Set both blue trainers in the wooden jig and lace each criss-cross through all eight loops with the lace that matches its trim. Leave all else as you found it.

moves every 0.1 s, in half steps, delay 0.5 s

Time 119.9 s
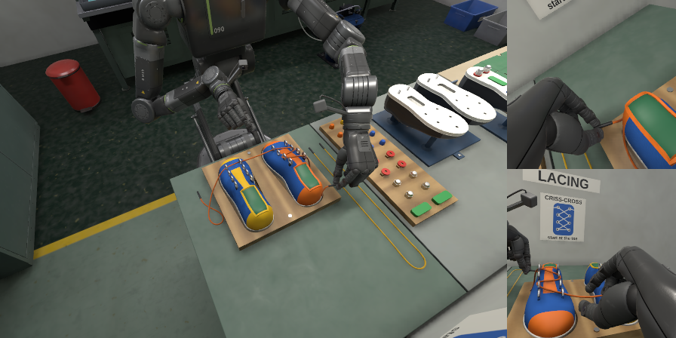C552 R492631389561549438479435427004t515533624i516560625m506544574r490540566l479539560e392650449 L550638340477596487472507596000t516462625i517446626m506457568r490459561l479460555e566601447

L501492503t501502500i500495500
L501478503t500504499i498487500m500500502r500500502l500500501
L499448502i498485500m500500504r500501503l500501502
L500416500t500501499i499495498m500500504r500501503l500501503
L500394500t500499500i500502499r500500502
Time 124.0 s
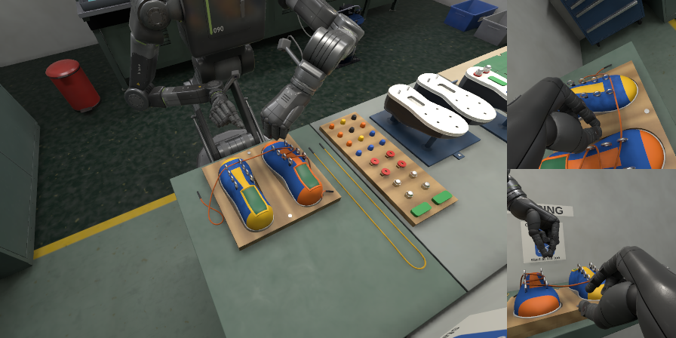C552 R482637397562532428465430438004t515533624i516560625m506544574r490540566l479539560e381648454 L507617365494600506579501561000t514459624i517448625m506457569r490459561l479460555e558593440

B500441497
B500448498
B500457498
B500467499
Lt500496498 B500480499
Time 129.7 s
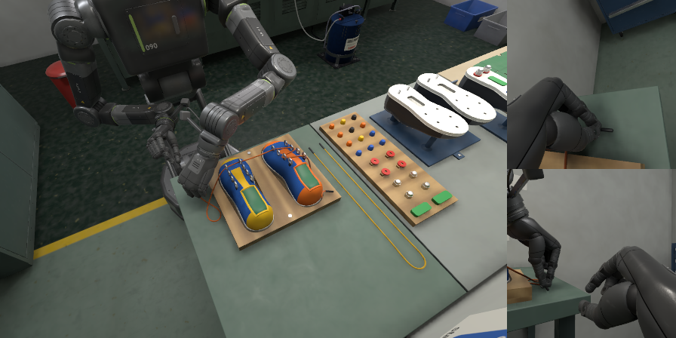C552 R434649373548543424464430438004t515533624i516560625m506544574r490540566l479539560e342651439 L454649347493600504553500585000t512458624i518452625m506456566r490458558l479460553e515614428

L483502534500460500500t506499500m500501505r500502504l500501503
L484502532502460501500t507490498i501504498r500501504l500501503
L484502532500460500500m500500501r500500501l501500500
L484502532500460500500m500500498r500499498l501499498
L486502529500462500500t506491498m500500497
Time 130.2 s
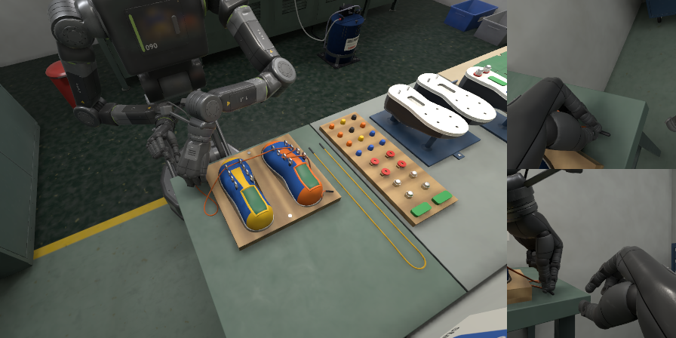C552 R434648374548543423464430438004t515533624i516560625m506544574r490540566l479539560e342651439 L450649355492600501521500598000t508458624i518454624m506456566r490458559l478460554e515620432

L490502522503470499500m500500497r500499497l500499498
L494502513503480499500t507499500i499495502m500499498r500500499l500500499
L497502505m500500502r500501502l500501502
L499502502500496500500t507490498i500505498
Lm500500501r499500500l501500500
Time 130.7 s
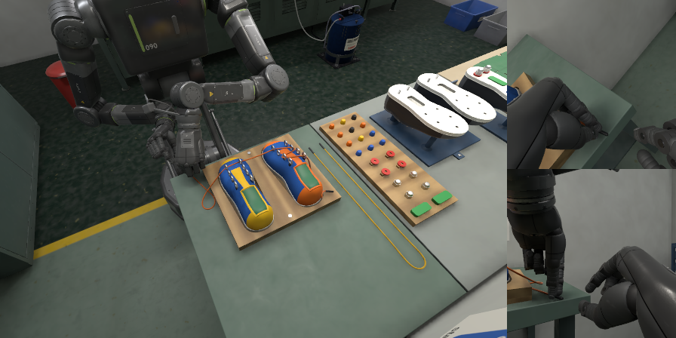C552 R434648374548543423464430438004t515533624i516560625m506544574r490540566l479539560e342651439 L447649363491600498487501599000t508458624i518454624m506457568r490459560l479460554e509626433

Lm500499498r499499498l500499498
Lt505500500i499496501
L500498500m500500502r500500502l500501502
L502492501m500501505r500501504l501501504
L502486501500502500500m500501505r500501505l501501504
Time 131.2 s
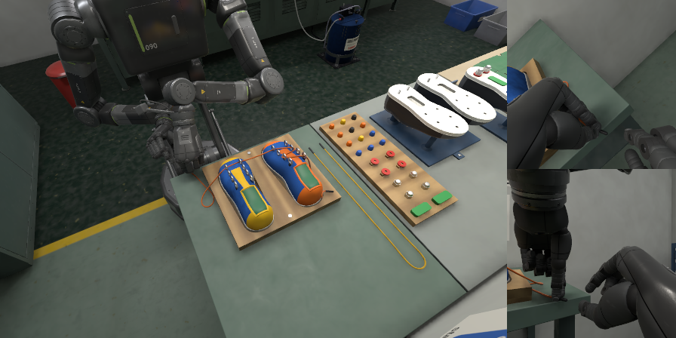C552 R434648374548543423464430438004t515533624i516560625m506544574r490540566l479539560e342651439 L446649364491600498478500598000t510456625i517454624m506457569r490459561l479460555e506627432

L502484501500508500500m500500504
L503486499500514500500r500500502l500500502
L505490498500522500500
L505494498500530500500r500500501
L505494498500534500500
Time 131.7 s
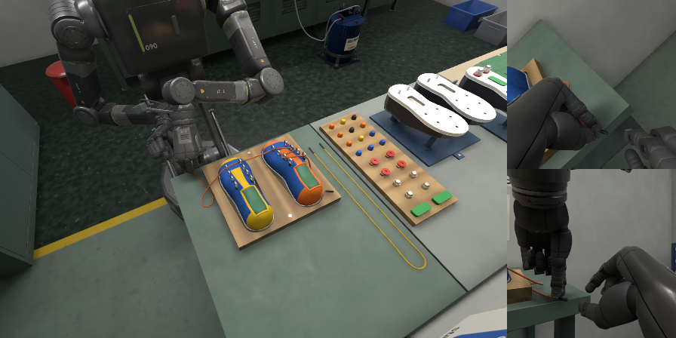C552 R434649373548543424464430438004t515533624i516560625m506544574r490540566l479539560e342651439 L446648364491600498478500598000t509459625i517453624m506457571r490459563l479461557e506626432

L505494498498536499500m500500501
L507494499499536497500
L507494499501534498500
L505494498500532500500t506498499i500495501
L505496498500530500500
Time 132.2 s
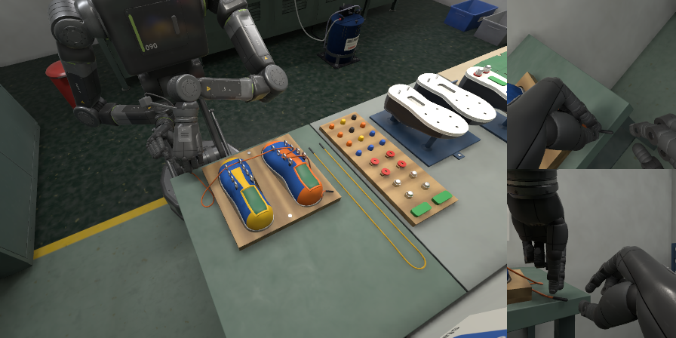C552 R434648373548543423464430438004t515533624i516560625m506544574r490540566l479539560e342651439 L446646364492600500499500600000t509459625i517453624m506456574r490460566l478461559e511624433

L504496497500520500500
L503498499500510500500t505499500
hold
L501500503500502500500i500495501
L500498500i500494502
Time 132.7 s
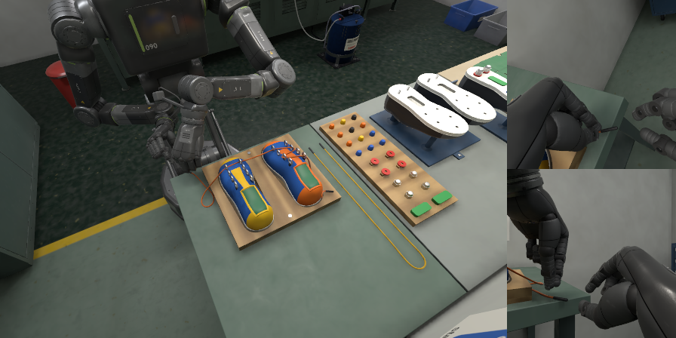C552 R434648373548543423464430438004t515533624i516560625m506544574r490540566l479539560e342651439 L448645364493600502528500596000t509460624i518453624m506456574r490460566l478461559e516620434

L500498500
Lt504499500i500495501
Lt503495499i501502499m500500499r500500499
Lt502492498i501505498m500500497r500500497l501500498
L502500501t502498500i500497501r500500498
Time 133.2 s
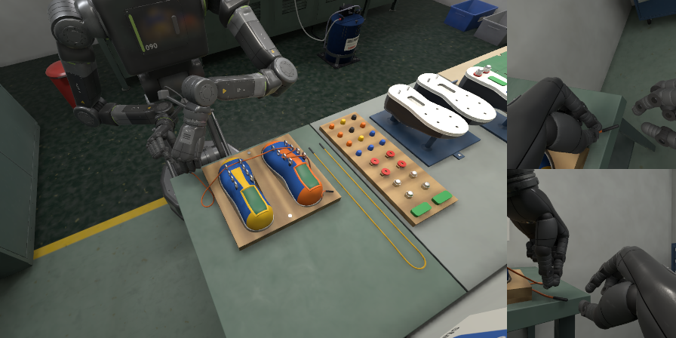C552 R434648373548543423464430438004t515533624i516560625m506544574r490540566l479539560e342651439 L448645363493600502533500594000t509460624i518453624m506456574r490460566l478461559e517620434

Lt502499500i499496501m500500499r501500500l500500499
Lm500500501r500500502l500500501
Lt502496498i500501499r500500501
Lt502498499i500498500
Lt502499500m500500501
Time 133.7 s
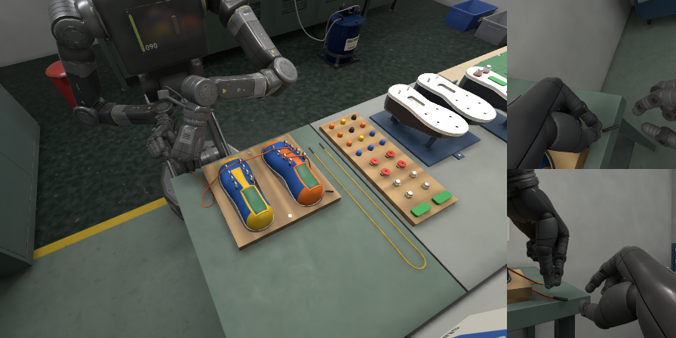C552 R434648373548543423464430438004t515533624i516560625m506544574r490540566l479539560e342651439 L448644363493600502533500594000t512460624i519451625m506456572r490460564l479461558e517620434

Lt502497499i500498500
L500500500t502497499
L500502500501498503500i500497500
L500508500i500498500
L501512498t501496499
L500516500m500500499
L500514500
L500510500t502497499
L500506500
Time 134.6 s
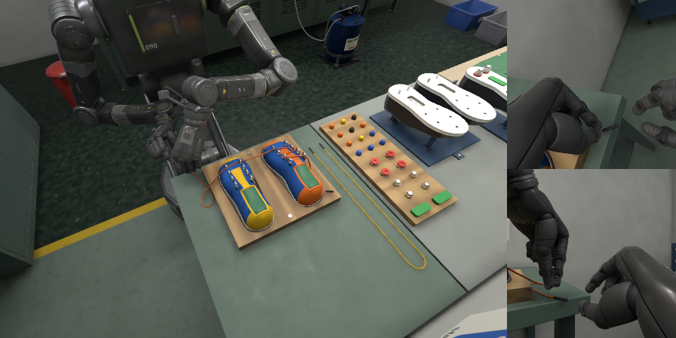C552 R434648373548543423464430438004t515533624i516560625m506544574r490540566l479539560e342651439 L448645363492600503532500595000t512461624i519451625m506456574r490460565l479461559e517620434

hold
hold
Lr500500499l500500499
hold
Lm500500499
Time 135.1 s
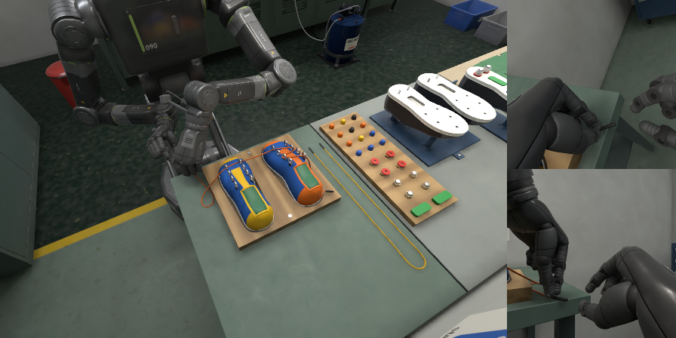C552 R434648373548543423464430438004t515533624i516560625m506544574r490540566l479539560e342651439 L448648363492600503532500595000t512460624i519451625m506456573r490460565l479461559e517622435

hold
L502500501
hold
L502502501
L500502500
L500504500
L500502500502494501500
L499502502502482501500
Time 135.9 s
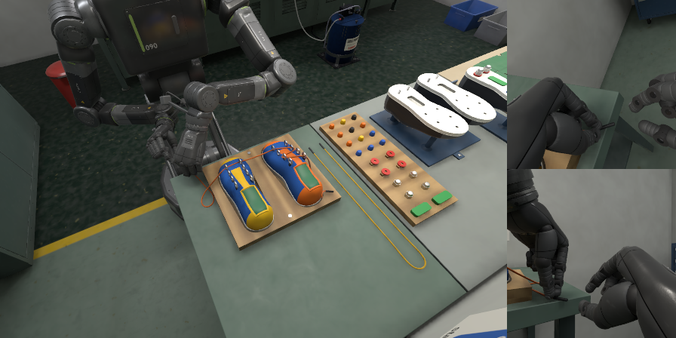C552 R434648373548543423464430438004t515533624i516560625m506544574r490540566l479539560e342651439 L448649363492600503532500595000t512460624i519451625m506456572r490460564l478461558e517622436

L496502505500470500500
L493502505500464500500
L491502505500462500500t501497499
L491502505500460500500t502495499i500499500
L493502505500464500500t502491499i501505498m500500498r500499498l501500498
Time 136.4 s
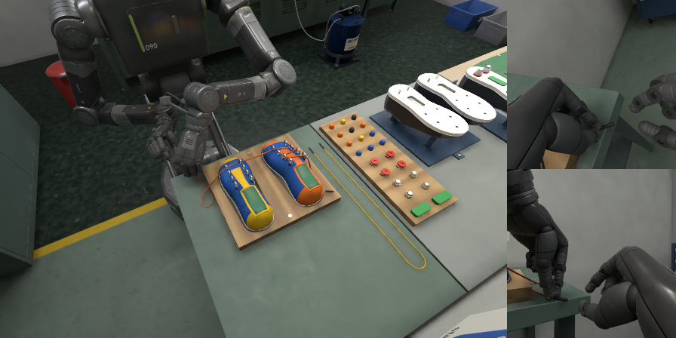C552 R434648374548543423464430438004t515533624i516560625m506544574r490540566l479539560e342651439 L448649363492600503527500596000t512461624i519451625m506456572r490460564l478461558e516623436

L494502504500472500500t502490499m500500497r500500497
L497502501500484500500t503491498i500505498m500500497r500500497l500499498
Lm500500497r500499497l500499498
L502502501500498500500m500500497l500499498
Lt505491498r500499498
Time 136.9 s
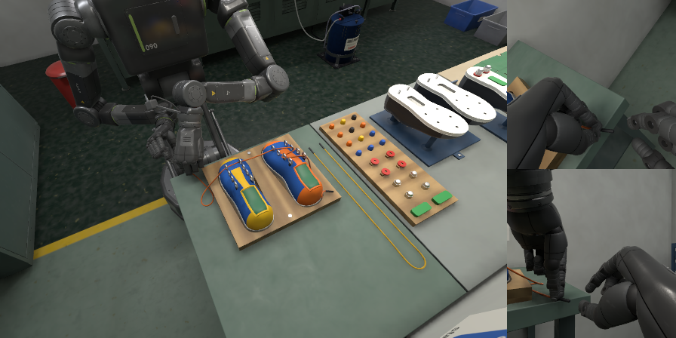C552 R434648374548543423464430438004t515533624i516560625m506544574r490540566l479539560e342651439 L446649364491600500496500600000t512459624i519453624m506456571r490459564l479461557e509627434

Ll500500499
L500502500t506490498i499505498m500499499l500500499
R505500498500506500500
R512504494500514500500 Li500505498
R522508486500526500500
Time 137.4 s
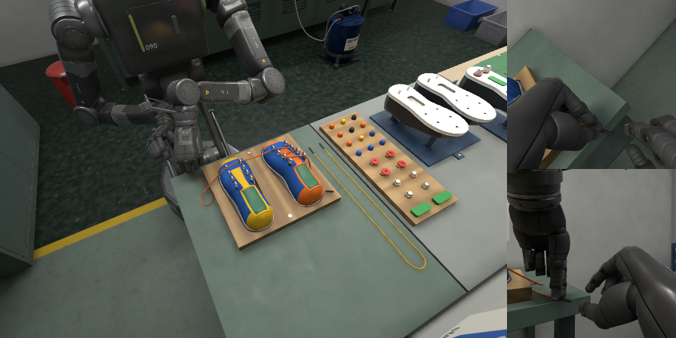C552 R434648374548543423464430438004t515533624i516560625m506544574r490540566l479539560e342651439 L446649364491600499488500599000t510458624i519454624m506456566r490458559l479459554e507628434

R532510480498536499500
R534510481498532499500
R528508484500520500500
R517506488502510501500
R509504491
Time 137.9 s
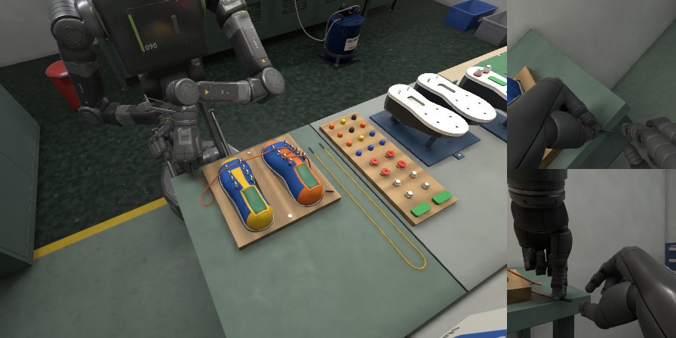C552 R436649372541543419459430442004t515533624i516560625m506544574r490540566l479539560e350653441 L445649364491600499488500599000t509457625i518453624m506455565r490458559l478459553e507628434

R504502495
L502502501
hold
hold
Rt500502500i500499500
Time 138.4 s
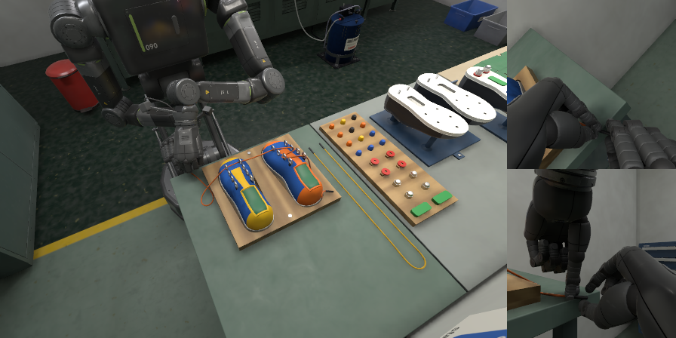C552 R441652368526543414449430450004t515533624i516560625m506544574r490540566l479539560e365656442 L446649364491600499488500599000t509457625i518453624m506455565r490458559l478459553e507628434

Rt500505500i501496500
Rt500505500
Rt500505500i500496500
Rt500499500i500496500
Rt500499500i500496500
Ri501495500
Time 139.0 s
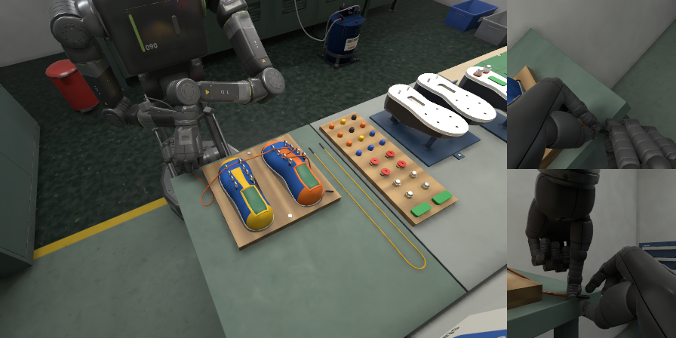C552 R441652368526543414450430450003t515534624i516560625m506544574r490540566l479539560e365656442 L446649364491600499488500599000t509457625i518453624m506455565r490458559l478459553e507628434

Rt500506499i500497499l500500499
Rt501509497i501494497m500500497r500500497l500500498
Ri501495497l500500497
Rt501510497i501493497m500500497r500500497
Rt501510498i501494498m500500497r500500497l501500497
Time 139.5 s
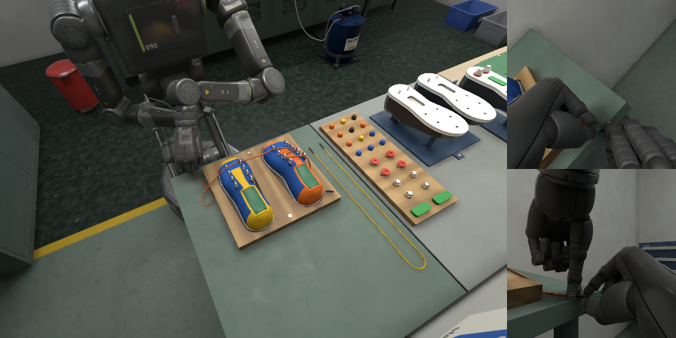C552 R441652368526543414450430450000t515536625i516555626m506544574r490540566l479539560e365656442 L446649364491600499488500599000t509457625i518453624m506455565r490458559l478459553e507628434

Rm500500497
Rm500500497r500500497l500501498
hold
Rm500500497r499501498l500501499
L502500501
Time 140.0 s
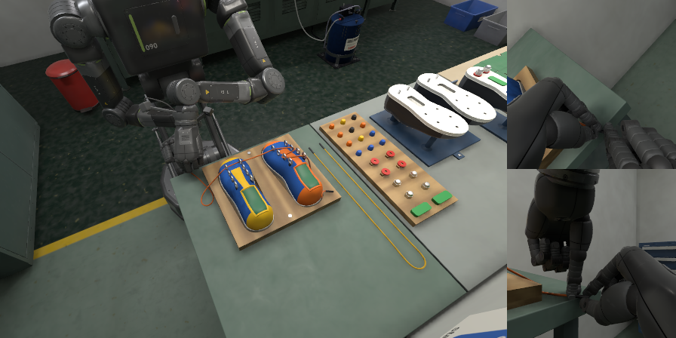C552 R441652368526543414450430450000t515537625i517552626m506544571r490540563l479539557e365656442 L446649364491600499488500599000t509457625i518453624m506455565r490458559l478459553e507628434

L504494497
Rt501511497i501495498r500501499l500501499 L507482495t507492498i500505498
L511468492t506498499i499499500m500501503r500500502l500500502
R500494500 L512460493t506505500i498490501m500500506r500503504
R500486500 L509470495t507508500i498484503m500500506r500501507l501501505
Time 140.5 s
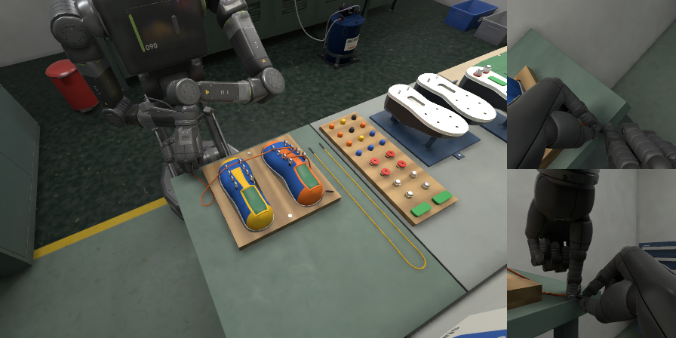C552 R441652368527543414450430450000t515537625i517552626m506544565r490541559l479540554e365656442 L446649364491600499488500599000t509457625i518453624m506455565r490458559l478459553e507628434

R500472500500498500500 L505480498t506507500i499488501m500500506
R503452499500494500500 L507480499499498502500i499495500l500501503
R505440494501486503500 L513470502497492505500
R511434487504470506500e466498459 L522456504492486512500l500500501
R516436481506456510500e450494438 L530444508489480517500
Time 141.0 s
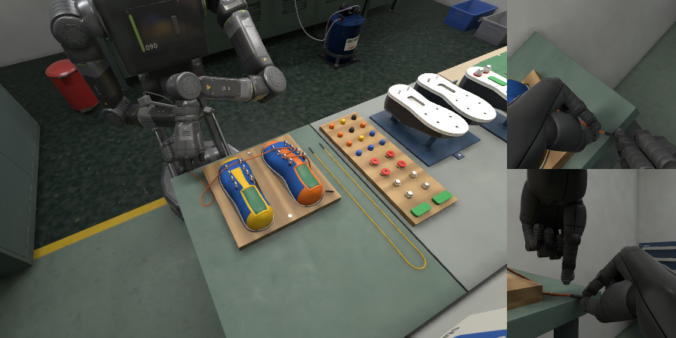C552 R441651368527543414450430450000t515537625i517552626m506544565r490542558l478541553e365656442 L448643363491600499488500599000t513462625i516445626m506456571r490460563l479460556e508625432

R520440481507448512500e444490428 L536440508488478521500
R523446480506446512500e446484423 L536446508485476522500
R523460480506444512500e442476410 L539460508485476522500
R524472478507444512500e437464396 L539474508487476523500
R524486478507444512500e436450389 L539488508487476523500
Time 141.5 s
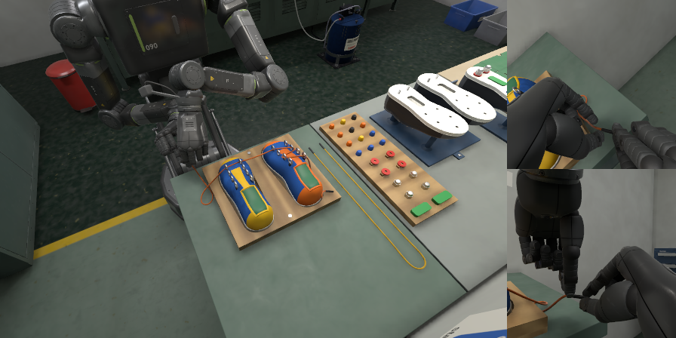C552 R444637366541547421463430439000t515537625i517552626m506544565r490542558l478541553e360656436 L452634363484598493479504598003t515466624i516440626m506456574r490459566l479461559e511624433

R525494476507444512500e439436388 L538496509485476522500
R524498478507448512500t502512496i500496498e444426391 L535502510486476520500
R519498483506458510500 L530500508489480517500
R512500488505472507500 L520500505492488512500
R507500495505484503500 L510500503495494506500
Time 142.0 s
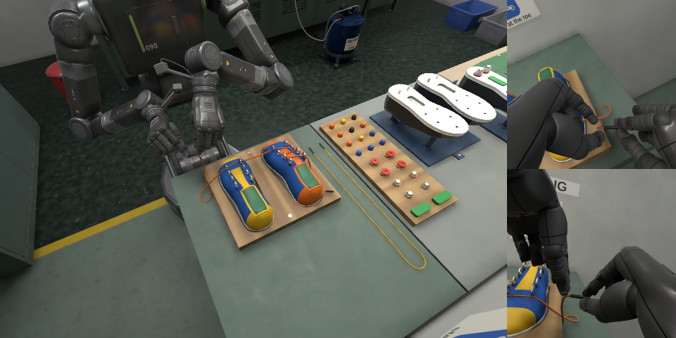C552 R451628362566556451504432427000t515537625i517552626m506544565r490542558l478541553e345648412 L461624364468592476458509590003t515466624i516440626m506456574r490459566l479461559e515628441

hold
R500500500500498500500 L501498503
hold
hold
hold
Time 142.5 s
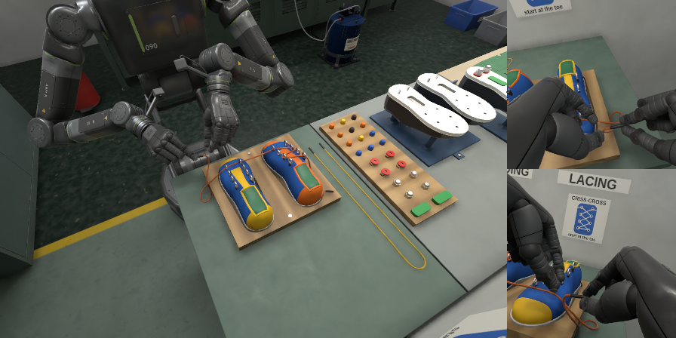C552 R456628359574563476532436430000t515537625i517552626m506544565r490542558l478541553e336634393 L467625365461585463445510583003t515466624i516440626m506456574r490459566l479461559e517633450

B500505500
B500517501
R504498502 B500532501
B500545502
B500555502
B500561502
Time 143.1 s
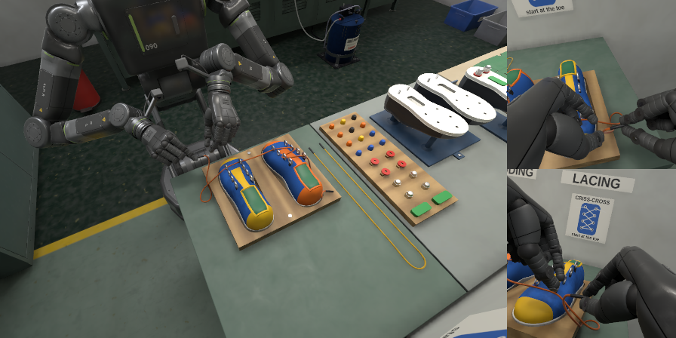C552 R456628358574563477533436430000t515537625i517552626m506544565r490542558l478541553e336634393 L467625365461584463444510582003t515466624i516440626m506456574r490459566l479461559e517633450

B500564502
B500562503
B500559503
B500550502
B500539501
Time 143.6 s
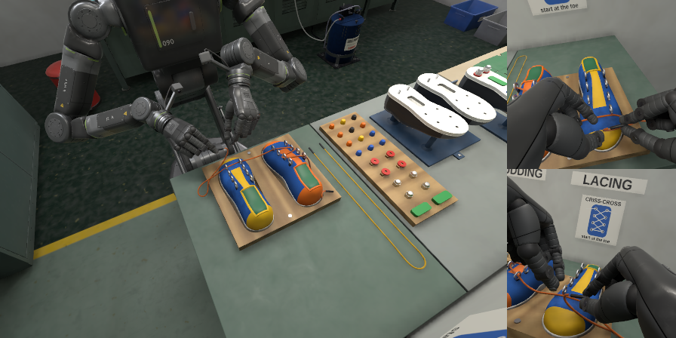C552 R475628368574563477533436430000t515537625i517552626m506544565r490542558l478541553e358634403 L487625375461584463444510582003t515466624i516440626m506456574r490459566l479461559e539633462

B500526501
B500512500
hold
hold
hold
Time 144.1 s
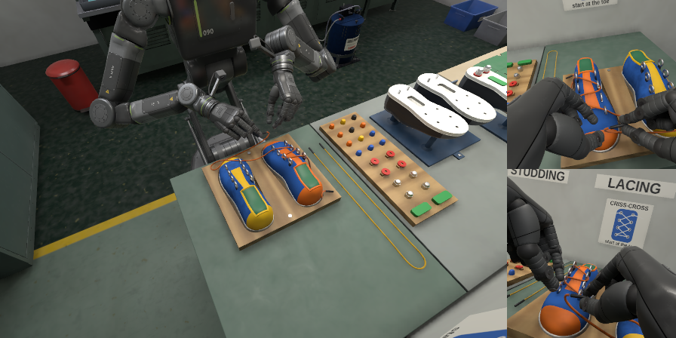C552 R503628381574563478534436431000t515537625i517552626m506544565r490542558l478541553e384634415 L515625389461584462443510582003t515466624i516440626m506456574r490459566l479461559e564633474

hold
hold
hold
hold
hold
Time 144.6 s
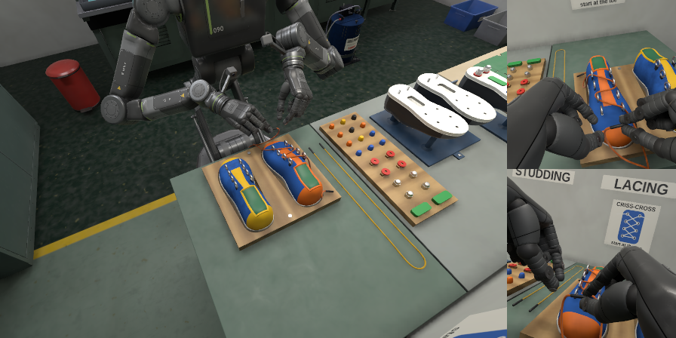C552 R506629383574563478533436431000t515537625i517552626m506544565r490542558l478541553e386634416 L517625390462584463443510582003t515466624i516440626m506456574r490459566l479461559e567633476

hold
hold
hold
hold
hold
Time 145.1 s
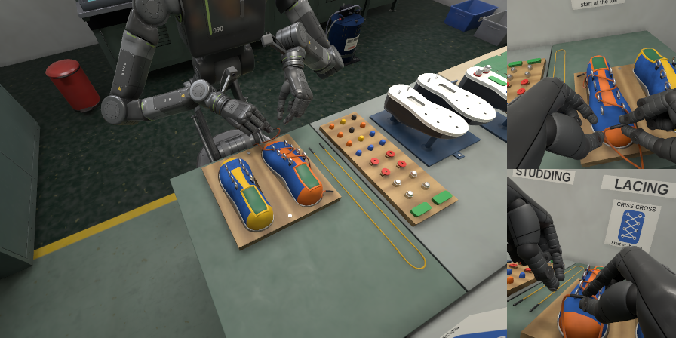C552 R507628383574563478534436431000t515537625i517552626m506544565r490542558l478541553e386634416 L518625390462584463443510582003t515466624i516440626m506456574r490459566l479461559e567633476

hold
hold
L496502498500502500500
L492506494501506498500
L484512487501508498500
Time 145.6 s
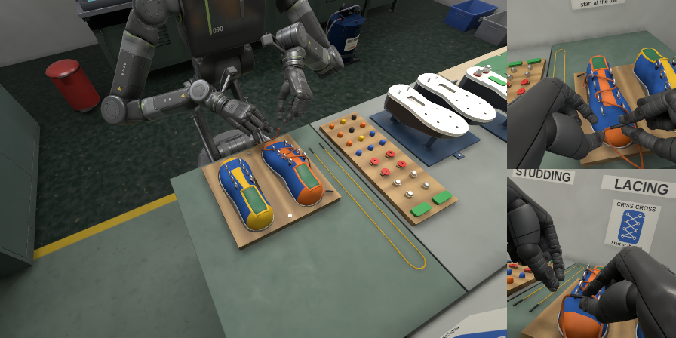C552 R507628383574563478534436431000t515537625i517552626m506544565r490542558l478541553e386634416 L518625390462584463443510582003t515466624i516440626m506456574r490459566l479461559e567633476

L479514483501508498500
L480516486501504498500
L486512488
L490506493
L493502496
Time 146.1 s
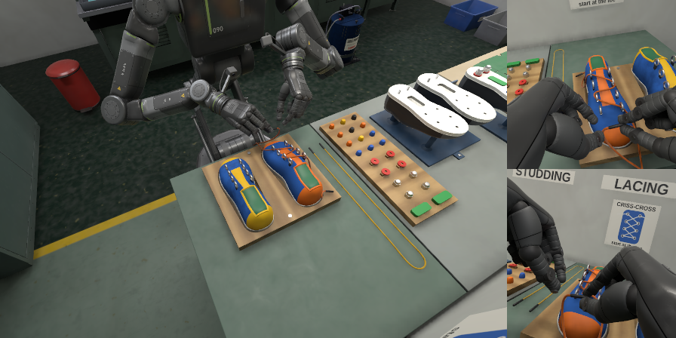C552 R507628383574563478534436431000t515537625i517552626m506544565r490542558l478541553e386634416 L517626389461585464445510583003t515466624i516440626m506456574r490459566l479461559e566633475

hold
hold
hold
Lt500495500i501506500
hold
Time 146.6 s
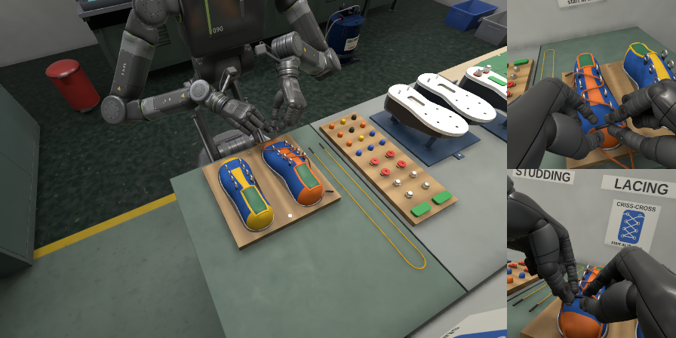C552 R507629383574563478534436431000t515537625i517552626m506544565r490542558l478541553e386634416 L513629386461585465447510584003t515466624i516440626m506456574r490459566l479461559e563634473

Lt500495500i501507500
Lt500495500i501505499
Lt500497499i501505498m500500499
Lt501494497i501507497m500500497r500500497l500500498
hold
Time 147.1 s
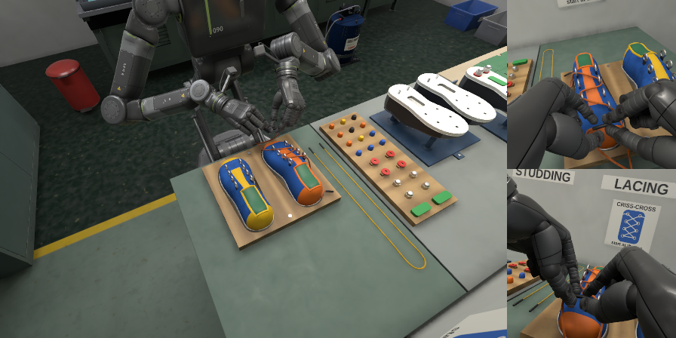C552 R507628383574563478534436431000t515537625i517552626m506544565r490542558l478541553e386634416 L513629386461585465447510584000t515464624i516443626m506456574r490459566l479461559e563634473

Lt501492498i501508498m500500497r500500497l501500497
Lt500492498m500500497r500500497
Lm500500497l500500498
Lm500500497r499500497l500500498
hold
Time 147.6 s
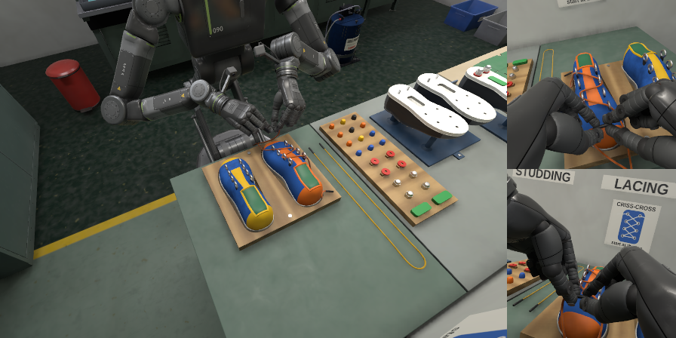C552 R507629383574563478534436431000t515537625i517552626m506544565r490542558l478541553e386634416 L513629386461585465447510584000t515462624i517446626m506456572r490459564l479460558e563634473

Lm500500497r500499498l500499498
hold
hold
hold
hold
hold
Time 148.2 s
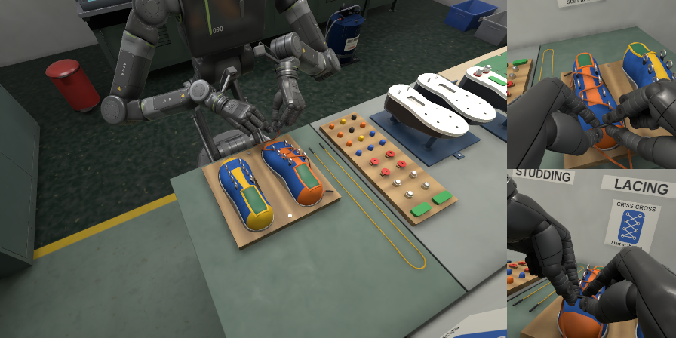C552 R507629383574563478534436431000t515537625i517552626m506544565r490542558l478541553e386634416 L513629386461585465447510584000t515462624i516446626m507456566r490459559l478460554e563634473

Rt502510497
Rt501504499i500499500
R499498502t500499500i500501500
R496496503t500499500i500501500
R487488503t500499500i500502501 L502500501
R479482501t500499500i499504501 L506500501499500497500
R487486489495502502500t500497499i499506500 L515500501501498489500
R505494476490504502500t500496499i499508499m500499504r500498503l500500502 L525498504501494480500
R526500466486506502500t500499499i499506499m500500503l500500503 L535498502503492472500
